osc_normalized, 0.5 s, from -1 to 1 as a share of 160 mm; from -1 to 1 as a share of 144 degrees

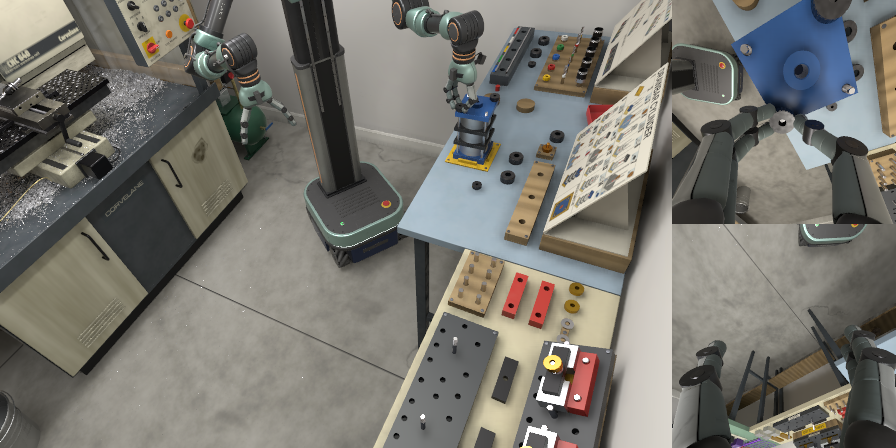R 438 -362 1097, 12 2 -99, 0 100 2, 126, tips 0 -75 146, 12 74 147, -12 74 147. L 605 177 1046, 0 0 -100, 99 14 0, 18, tips 0 18 145, 12 -17 146, -12 -17 146. Base. Camera 1553 -525 1866, -65 17 -74, 41 90 -15

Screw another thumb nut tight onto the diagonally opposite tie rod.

[0.000, 0.000, 0.000, 0.000, 0.000, 0.000, -1.00, 0.000, 0.000, 0.000, 0.000, 0.000, 0.000, 0.000, 0.000, 0.000, 0.000, 0.000, 0.000, 0.000, 0.000, 0.000, 0.58, 0.000, 0.095, 0.025, 0.000, -0.076, 0.019, 0.000, -0.075, 0.019, 0.000, 0.000, 0.000]
